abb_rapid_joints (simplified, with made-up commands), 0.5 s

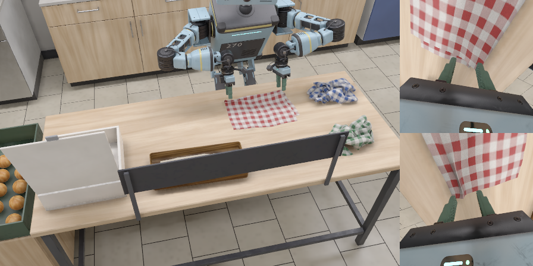R joints 120 46 -90 130 74 -88 -5, 442 -165 72, 27 1 -96, 96 -1 27, 44. L joints 131 37 -102 127 78 -81 11, 444 129 71, 27 1 -96, -95 -16 -27, 44. Torso joints 364. Base. Camera 1966 -582 1386, -69 11 -71, 19 98 -3
T_ROB_R: MoveAbsJ [120.0,45.7,-90.3,130.0,74.1,-87.7,-5.0], v10, fine, tool0;
T_ROB_R: g_MoveTo 44.5;
T_ROB_L: MoveAbsJ [131.0,37.0,-102.3,127.1,77.6,-81.2,11.0], v10, fine, tool0;
T_ROB_L: g_MoveTo 44.4;
Set_torso [363.7];
Set_base [0.0,0.0,0.0];

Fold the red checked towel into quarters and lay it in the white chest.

T_ROB_R: MoveAbsJ [122.1,43.3,-89.2,116.1,81.8,-87.3,-16.6], v150, fine, tool0;
T_ROB_L: MoveAbsJ [129.8,34.6,-98.6,111.9,85.4,-82.5,17.2], v150, fine, tool0;
Set_torso [364.6];
Set_base [0.0,0.1,0.0];
